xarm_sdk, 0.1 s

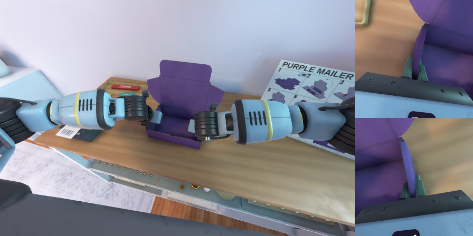R 537 -60 24, 52 -7 -85, -14 -99 0, 9. L 570 168 31, 53 -7 -85, -12 -99 1, 9. Base. Head 8 48. Camera 202 11 473, 66 9 -74, 13 -99 0
right.set_servo_cartesian([537.3, -59.8, 23.8, -179.8, -31.4, -8.1])
right.set_gripper_position(70)
left.set_servo_cartesian([569.8, 167.9, 31.5, 179.5, -32.0, -6.4])
left.set_gripper_position(72)
base.move(0.0, 0.0, 0.0)
head.move(7.5, 48.1)

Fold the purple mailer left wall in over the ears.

right.set_servo_cartesian([537.3, -59.8, 10.7, -179.8, -31.9, -8.0])
right.set_gripper_position(61)
left.set_servo_cartesian([570.1, 165.8, 17.5, 179.3, -31.8, -6.0])
left.set_gripper_position(60)
